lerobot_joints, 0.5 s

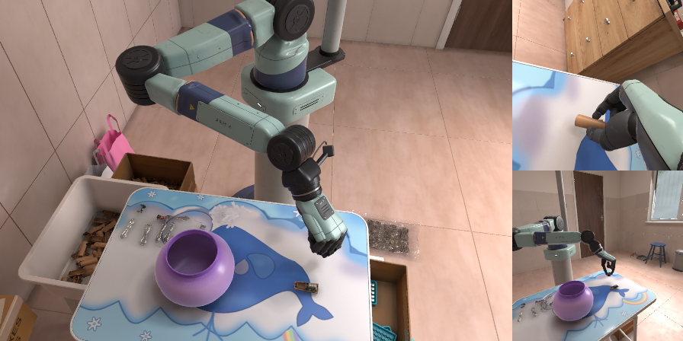R joints 3 98 84 112 -118 53 13, 266 453 64, 17 4 -98, -17 98 1, 4, tips 15 33 124, 15 60 125, 7 45 63, -10 42 56, -22 42 51. Camera 649 739 802, -40 -54 -74, -81 59 1
{"j1.pos": 3.1, "j2.pos": 98.3, "j3.pos": 83.9, "j4.pos": 112.5, "j5.pos": -117.5, "j6.pos": 52.7, "j7.pos": 12.9, "grip.pos": 5, "thumb_x.pos": 15.2, "thumb_y.pos": 33.3, "thumb_z.pos": 124.5, "index_x.pos": 15.5, "index_y.pos": 60.5, "index_z.pos": 125.4, "middle_x.pos": 6.7, "middle_y.pos": 44.9, "middle_z.pos": 62.6, "ring_x.pos": -9.9, "ring_y.pos": 42.2, "ring_z.pos": 56.1, "little_x.pos": -21.8, "little_y.pos": 41.8, "little_z.pos": 50.5}

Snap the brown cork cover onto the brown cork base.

{"j1.pos": 7.3, "j2.pos": 103.3, "j3.pos": 85.3, "j4.pos": 104.1, "j5.pos": -109.9, "j6.pos": 47.7, "j7.pos": 39.3, "grip.pos": 0, "thumb_x.pos": 16.0, "thumb_y.pos": 42.6, "thumb_z.pos": 121.4, "index_x.pos": 16.7, "index_y.pos": 52.4, "index_z.pos": 123.0, "middle_x.pos": 6.7, "middle_y.pos": 44.9, "middle_z.pos": 62.5, "ring_x.pos": -10.0, "ring_y.pos": 42.4, "ring_z.pos": 56.0, "little_x.pos": -21.3, "little_y.pos": 41.3, "little_z.pos": 50.8}
